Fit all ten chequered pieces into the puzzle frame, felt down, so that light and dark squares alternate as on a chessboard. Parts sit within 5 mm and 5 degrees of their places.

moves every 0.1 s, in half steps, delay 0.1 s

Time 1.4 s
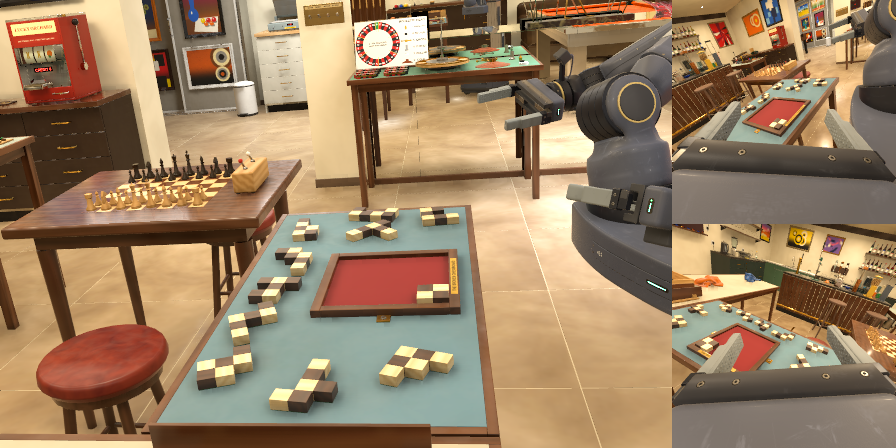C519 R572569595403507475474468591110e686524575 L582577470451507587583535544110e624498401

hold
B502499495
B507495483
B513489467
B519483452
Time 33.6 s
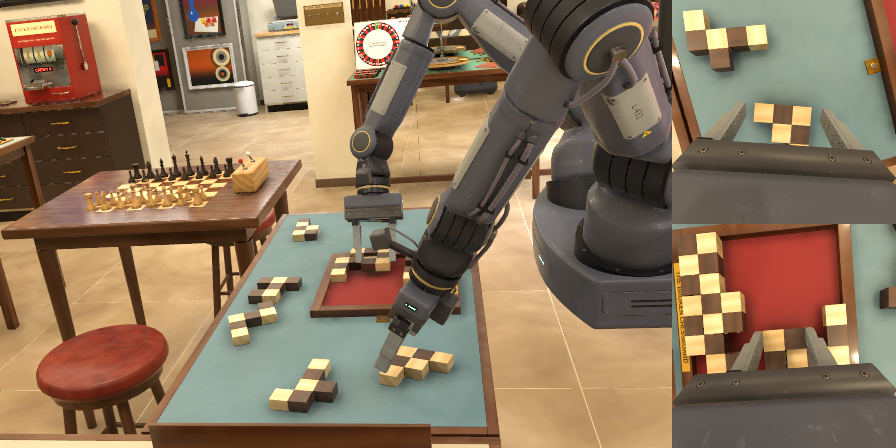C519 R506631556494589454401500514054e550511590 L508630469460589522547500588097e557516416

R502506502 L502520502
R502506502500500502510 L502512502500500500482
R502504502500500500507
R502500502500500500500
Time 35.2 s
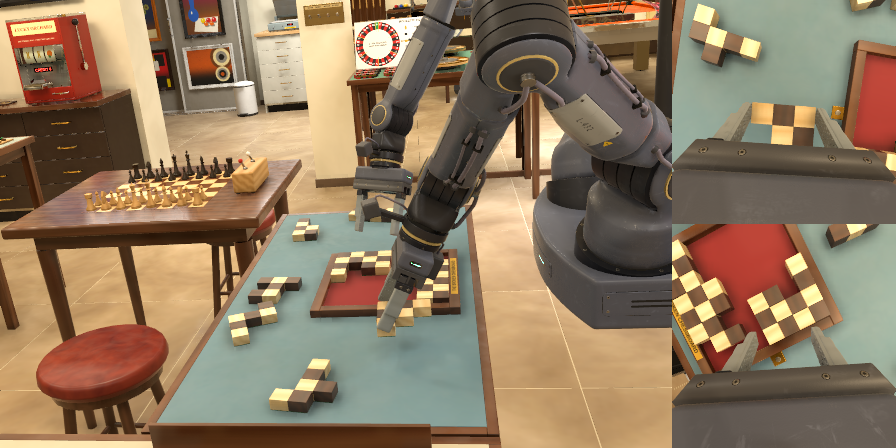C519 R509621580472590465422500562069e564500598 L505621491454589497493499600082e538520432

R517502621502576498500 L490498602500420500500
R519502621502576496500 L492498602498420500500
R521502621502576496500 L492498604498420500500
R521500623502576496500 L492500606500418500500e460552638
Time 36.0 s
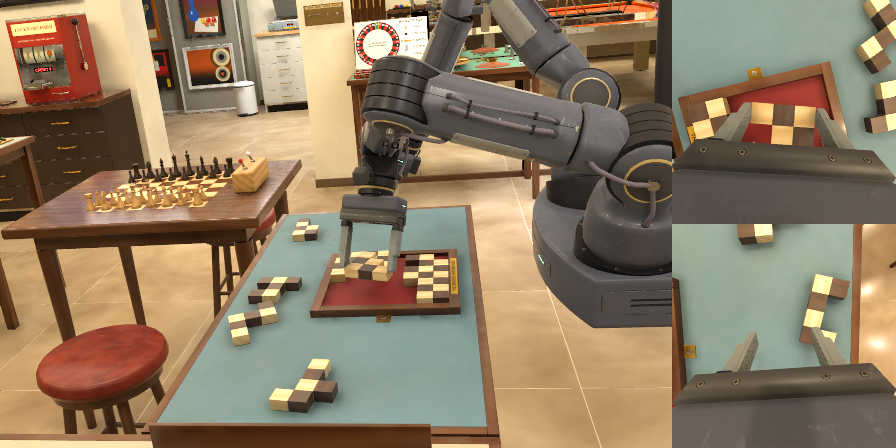C519 R517623631461592508521500598069e569499603 L501622535485589456406500534082e519541488

R510512554500534498500 L496518548502462502500
R509514528502520498500 L497520526502478502500
R506508510 L498514510
R502502500500502500500
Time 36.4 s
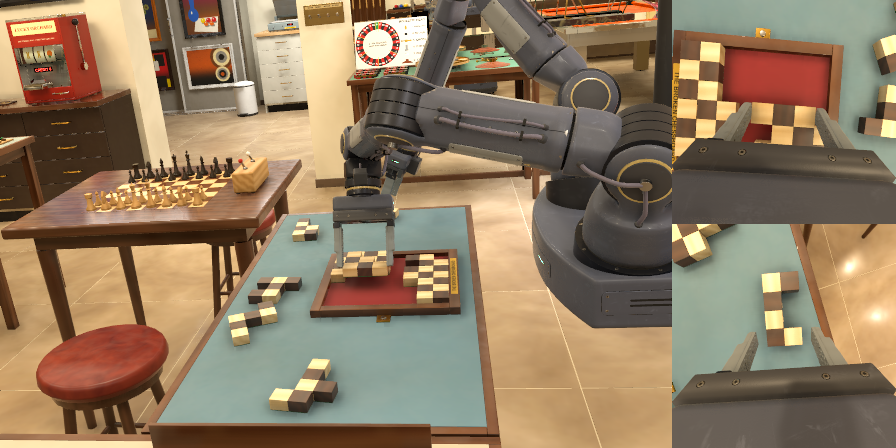C519 R519625639464592515538500593069e566502603 L501626543493589454401500515082e520546497

hold
R502498498
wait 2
R502496496
R502496494 L502498496
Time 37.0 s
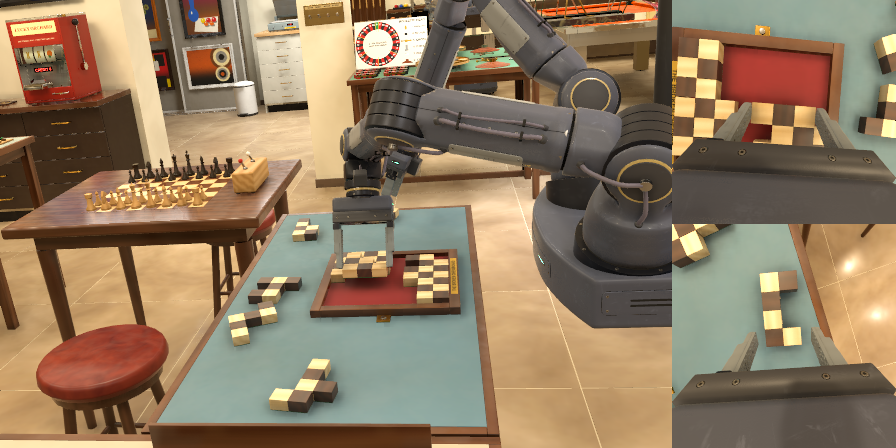C519 R519625640464592515538500593069e566502603 L501626543493589455401500515082e520546497

hold
hold
L500498498
hold
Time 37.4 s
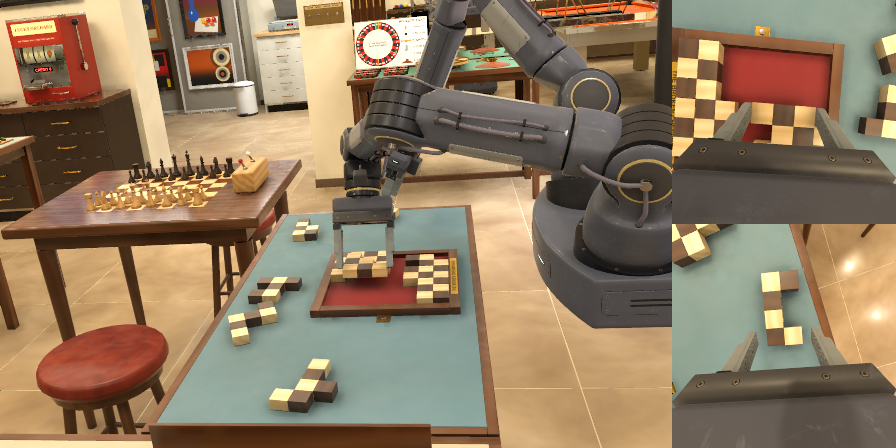C519 R519625639464592515538500593069e566502603 L501626542493589455401500515082e519546497

hold
L502502498
L502504498500498502500
L500504498
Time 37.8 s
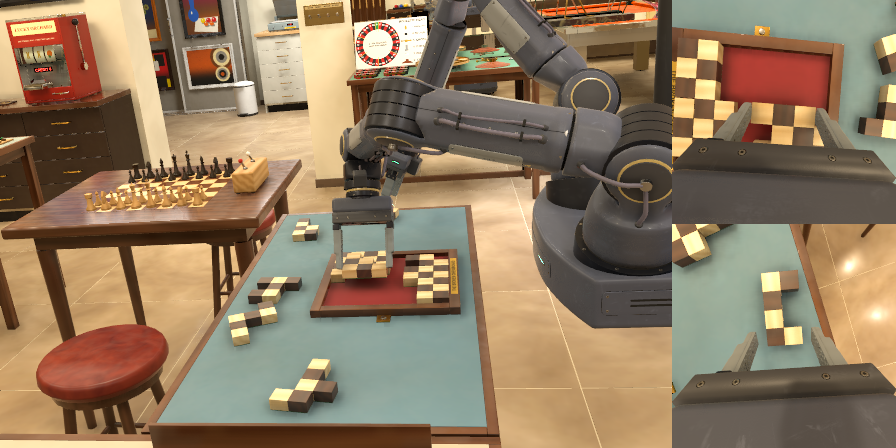C519 R519625639464592515538500593069e566502603 L500627542493589455401499515082e519547497

L502504498
L502504498
hold
L500500498
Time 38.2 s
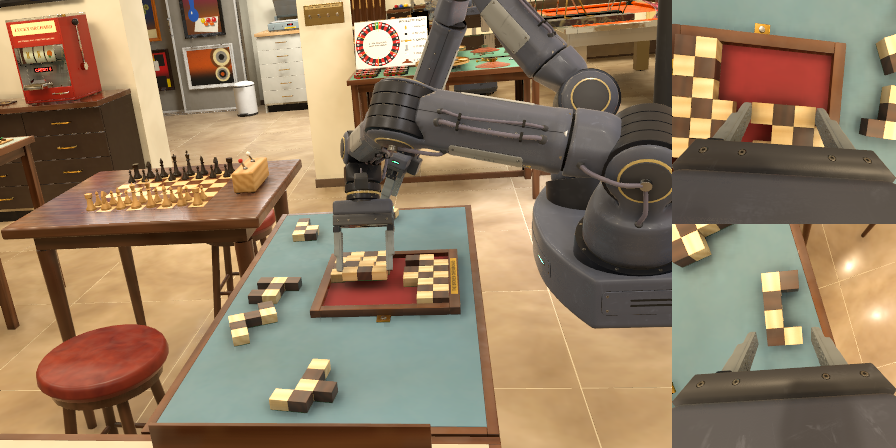C519 R519625639464592515538500593069e566502603 L500628542493589455401499514082e519547497

hold
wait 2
R502512498 L504506498
R502528498 L504512498502500500500
R504532498 L502514500
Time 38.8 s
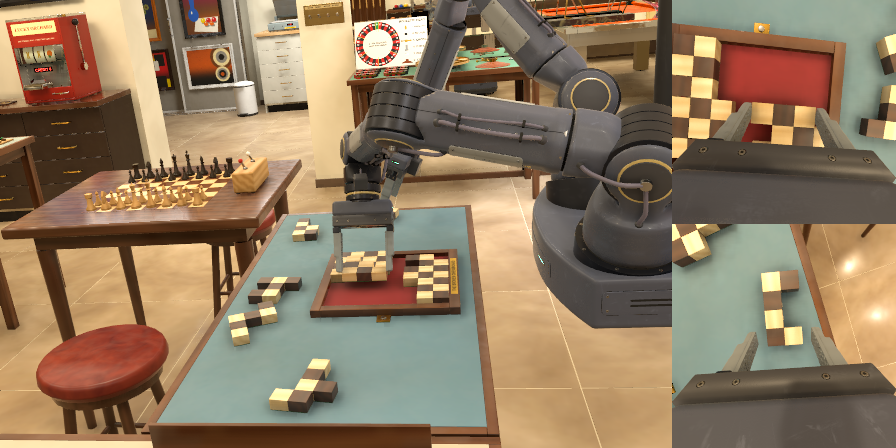C519 R519627639464592515538500593069e566504606 L501629542493589455401499514082e519548497

R502526498 L500510500
R502518498 L502508498
R502512498500500500482 L502506498500500502510
R502506498 L502502498500500500507
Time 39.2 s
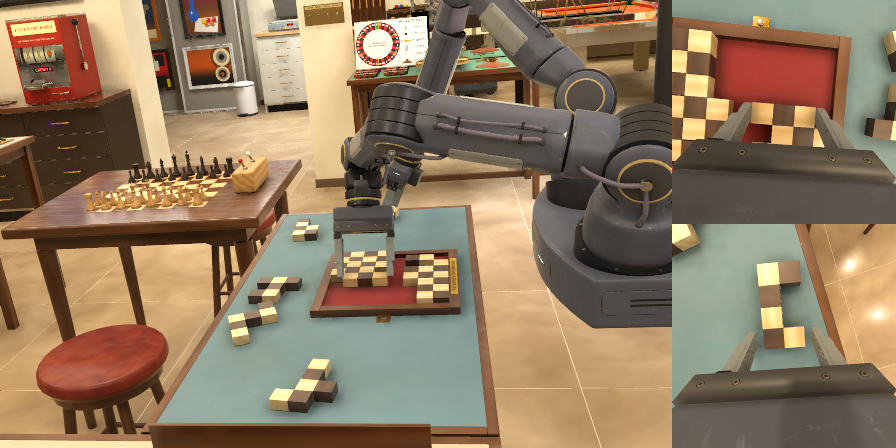C519 R519633639464592515538500593069e567507612 L501631542493589455401499514082e519549498

hold
hold
hold
hold
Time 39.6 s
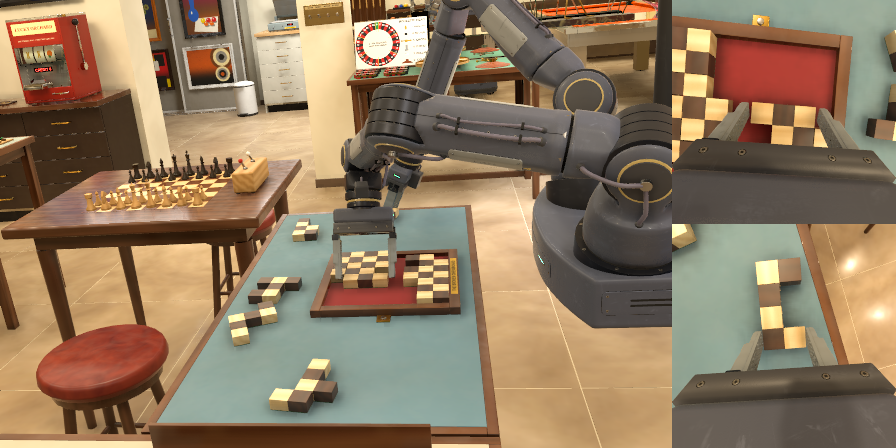C519 R519633639464592514538500593055e566507613 L501632543493589455401499514089e519549498

R502492498502500502490 L502494498
R502470496502498502490 L502472496
R502448494500494500490 L500452490500500502460
R499442480500480500500 L491448464500502502460
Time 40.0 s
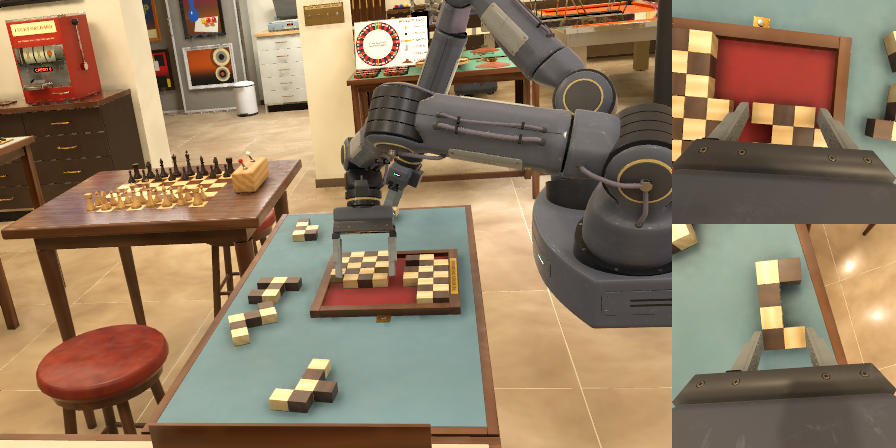C519 R519628639463592514536500593054e566503607 L500626542492589455401499514089e519546496

R499456466500464500500 L483460437498504500460
R498472450500444500500 L476474407498506500500e489474418
R497484438500426500500 L469488383498506500500
R497492430500420500500 L465498371498506498466
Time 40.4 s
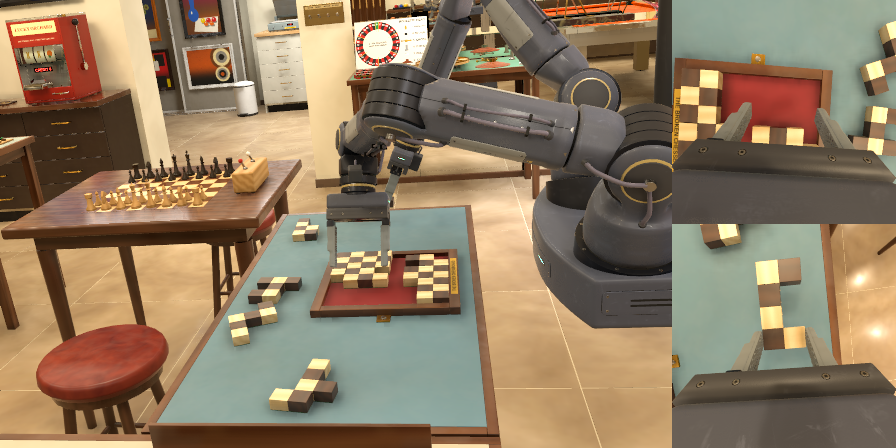C519 R518622631461592502506500600054e570499604 L496621528490589455402498518068e518539480

R499498430500420500500 L465500373496508498500
R499498432500420500500 L465502373496508500500
R501498434500420500500 L465502373496508500500e514486407
R501498432500418500500 L465500371498506500500e520488407
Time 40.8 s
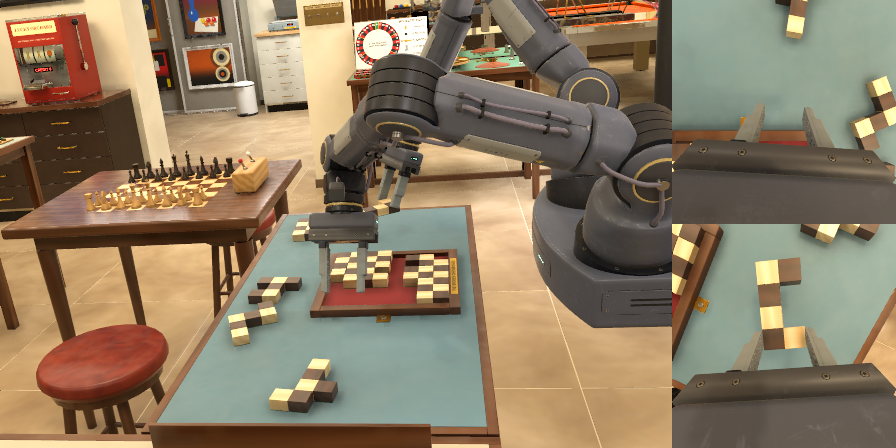C519 R517621617467592480449500586054e570500606 L488621501488588453403499523044e520535459

R501500434500420500500 L467502377498506500500e525486417
R503500434498420500500 L469504391498506502500e521492433
R505498436498422500500 L476510415498506500500
R506498440500422500500 L486514445498504500500
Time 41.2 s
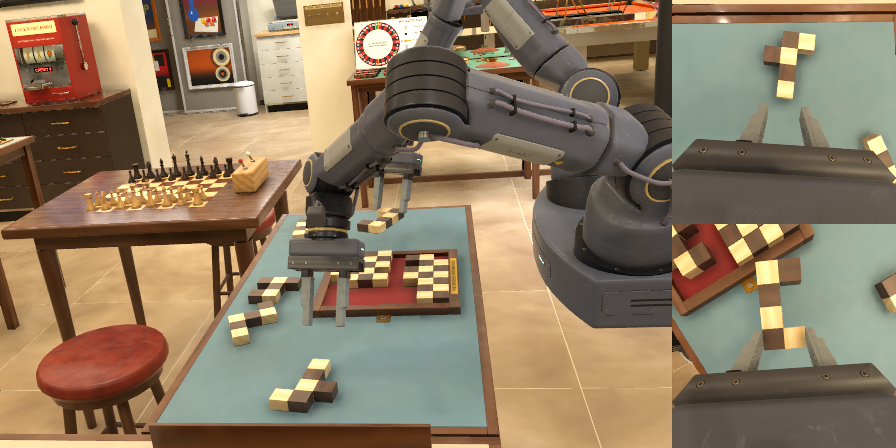C519 R518621603484592465409500542054e566502604 L481622476486587453404500528041e524533444

R506500440500420500500 L493514466
R506500442500422500500 L497508486
R504498442500422500500
R504498442498420500500
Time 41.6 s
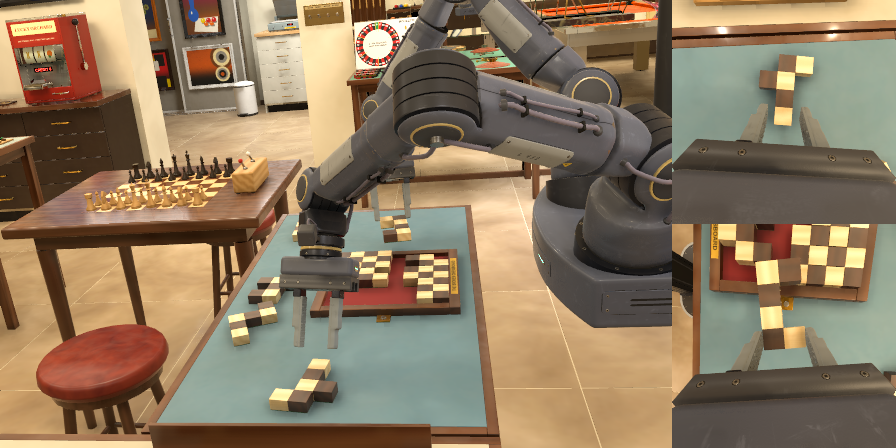C519 R519622590506592462401500485054e560505599 L479625470486587452404500529041e525533442

R506498442498420500500
R506500444500420500500
R504500446500422500500
R502500446500420500500
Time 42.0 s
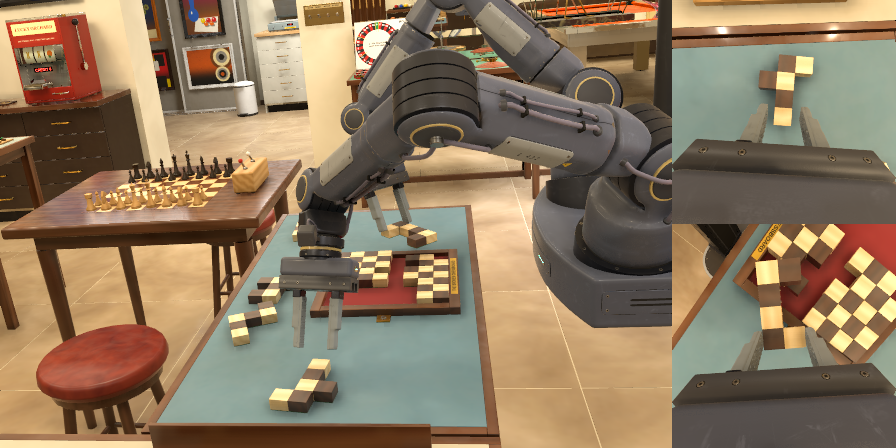C519 R519622577529592473431500427054e553508592 L479625470486587452404500529041e525533442

R502500448500422500500
R500504456500434500500
R501512464500444500500
R501518476500464500500
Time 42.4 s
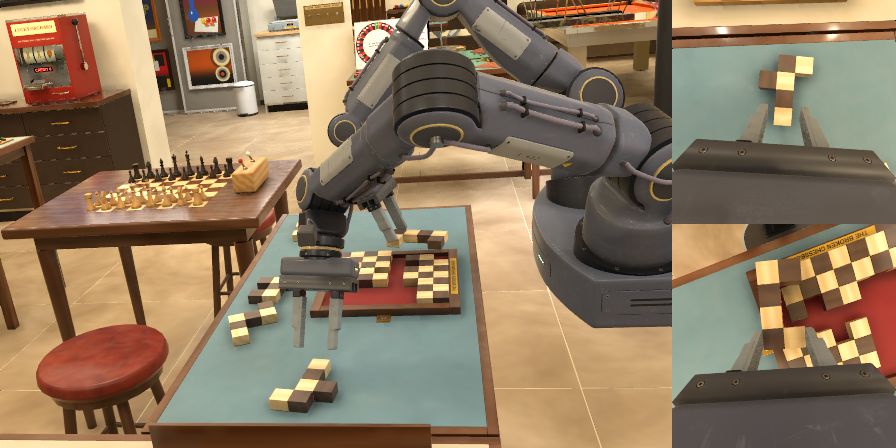C519 R519623568538592489471500404054e548511583 L479625470486587452404500529041e525533442

R502522488500480500500
R502514494500490500500
hold
hold
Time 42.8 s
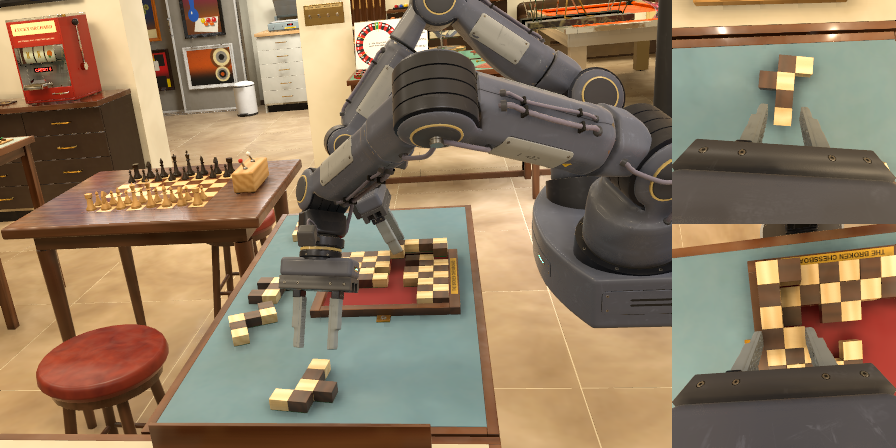C519 R519626565539592495486500401054e546513581 L479625470486587452404500529041e525533442

hold
hold
R502500502
R502500504 L502498502
hold
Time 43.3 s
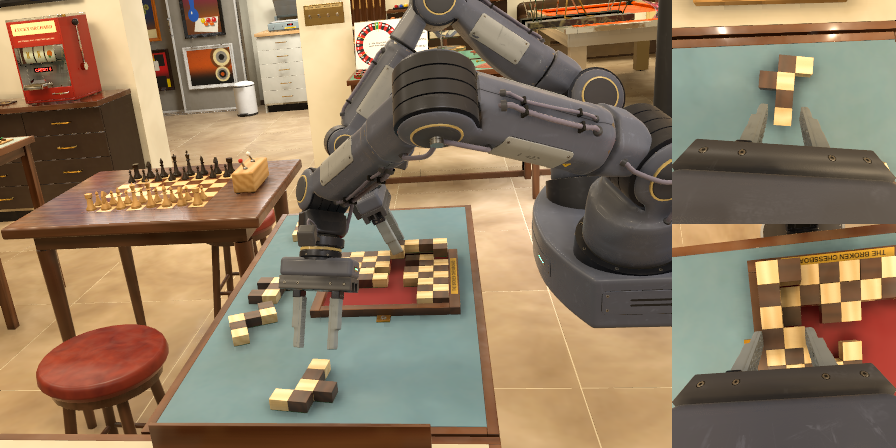C519 R519626565539592495485500401054e546513581 L479625470486587452404500529041e525533442

hold
hold
R504500502
R504504502
R504504502
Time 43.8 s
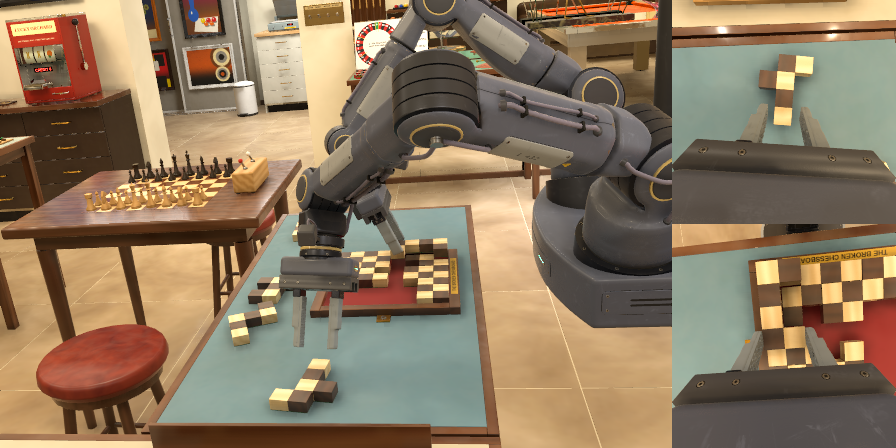C519 R519627566539592495485500401054e546513581 L479625470486587452404500529041e525533442

R502504502
R502504500
R502504500
R502502500
